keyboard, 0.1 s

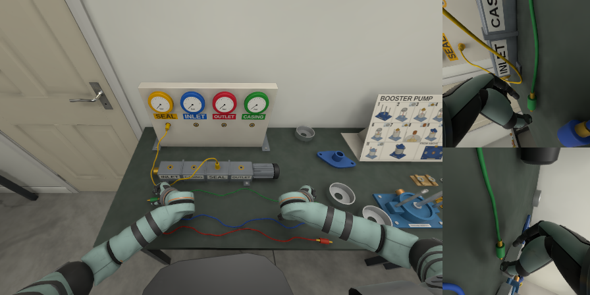R 357 623 277, 75 65 -14, 18 0 98, 22, tips 13 15 105, 13 63 106, 5 36 63. L -256 624 293, -76 64 -10, 12 0 -99, 22, tips 13 -15 105, 13 -63 105, 6 -37 62. Base. Head -6 47. Camera 657, 0 75 66, 100 0 0

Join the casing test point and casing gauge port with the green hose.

R> f6 x6 thumb 0 1 0 index 0 -1 0 L> f6 x6 index 0 1 0
